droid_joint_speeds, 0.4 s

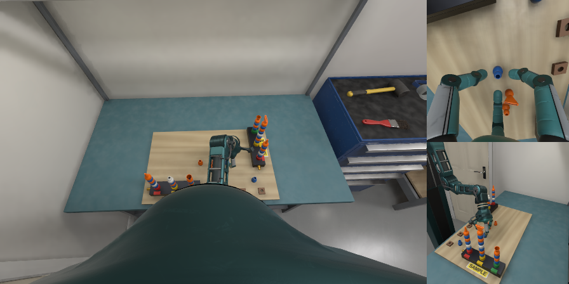R joints 8 8 91 -24 -68 -141, 476 -95 69, 0 0 -100, -72 69 0, 46, tips 0 -31 152, 27 16 152, -27 16 152. Torso joints 838. Base. Camera 98 -4 867, 51 -3 -86, -5 -100 0

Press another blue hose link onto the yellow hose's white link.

[0.00, 0.00, -0.04, -0.01, 0.03, 0.02, 0.69, 0.000, 0.000, 0.000, 0.000, 0.000, 0.000, 0.000, 0.000, 0.000, 0.000, 0.000, 0.000, 0.000]
